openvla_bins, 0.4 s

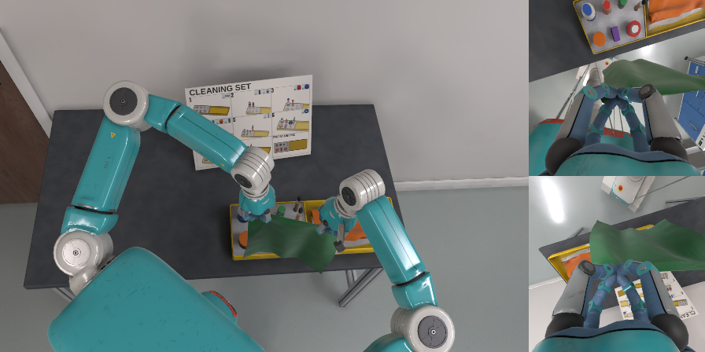R 153 125 1081, -21 45 87, -56 -78 28, 1, tips 0 -8 119, 8 0 119, 0 7 119, -7 0 118. L -12 93 1085, 6 51 86, 82 -52 25, 3, tips 0 9 120, 9 0 120, 0 -7 119, -6 0 119. Base. Camera 2167, 8 -48 -87

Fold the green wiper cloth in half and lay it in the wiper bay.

128 127 129 128 127 126 0 128 128 128 128 128 128 128 128 128 128 128 128 128 127 129 128 128 128 0 128 128 128 128 128 128 128 128 128 128 128 128 207 128 127
